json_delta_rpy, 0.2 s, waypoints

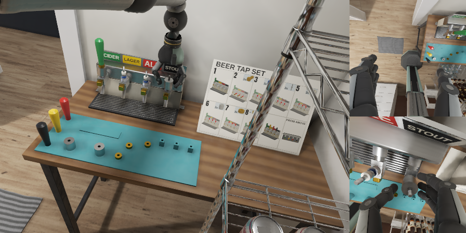R 646 -452 179, -1 0 -100, 35 -93 -1, 43, tips 0 -31 145, 23 29 147, 0 29 147, -23 29 146. L 537 144 543, 0 0 -100, 0 -100 0, 126, tips 0 76 145, 23 -74 147, 0 -74 147, -23 -74 147. Base. Camera -111 -552 671, 75 5 -66, 17 -98 12

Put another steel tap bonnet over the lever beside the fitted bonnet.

{"right": {"position": {"x": -4.1, "y": -0.3, "z": 32.3}, "rotation": {"roll": -0.2, "pitch": -0.2, "yaw": 11.2}, "grip": 0.37, "thumb": {"thumb_x": 0.0, "thumb_y": -2.0, "thumb_z": 0.0}, "index": {"index_x": 0.0, "index_y": 2.0, "index_z": 0.0}, "middle": {"middle_x": 0.0, "middle_y": 2.0, "middle_z": 0.0}, "ring": {"ring_x": 0.0, "ring_y": 2.0, "ring_z": 0.0}}, "base": {"forward": 0.1, "left": 0.0, "turn_left": 0.0}}
